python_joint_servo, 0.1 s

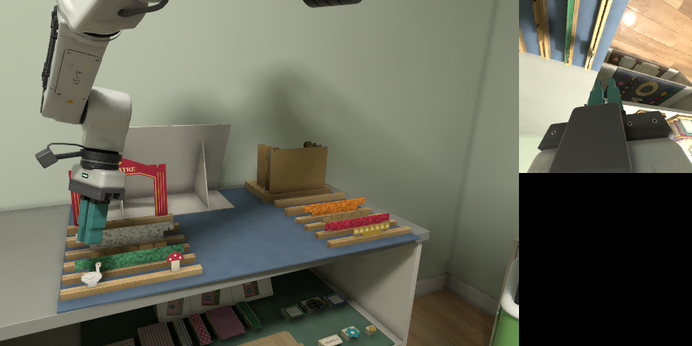R joints -92 86 125 99 -63 -62 66, 593 344 138, -2 25 -97, -100 -7 0, 12. Torso joints 604. Base. Camera -15 637 427, 59 -76 -26, -78 -62 3
arm.servo_j([-1.602, 1.504, 2.183, 1.736, -1.106, -1.075, 1.145])
arm.gripper.move(0.012)
torso.move(0.604)
base.move(0.000, 0.000, 0.000)

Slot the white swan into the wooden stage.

arm.servo_j([-1.582, 1.494, 2.211, 1.725, -1.074, -1.017, 1.266])
